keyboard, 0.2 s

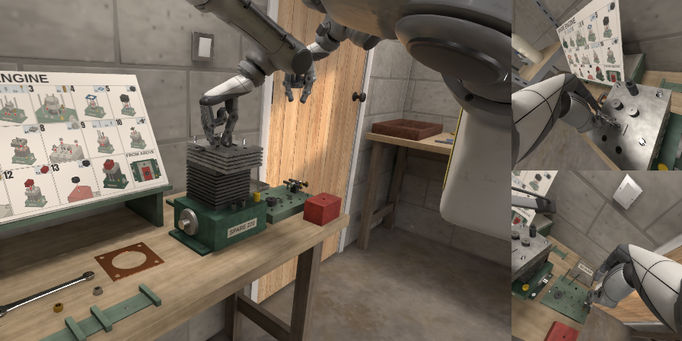R 117 70 929, 0 100 0, -73 0 69, 11, tips 15 31 134, 17 70 135, 7 47 80, -11 44 71. L -77 160 751, 0 100 0, 98 0 21, 1, tips 17 -38 134, 18 -63 136, 7 -49 68, -11 -47 60. Base. Camera 422, 2 29 96, 100 -6 0

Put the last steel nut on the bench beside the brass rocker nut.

R> x1 L> d1 r1 s1 x1
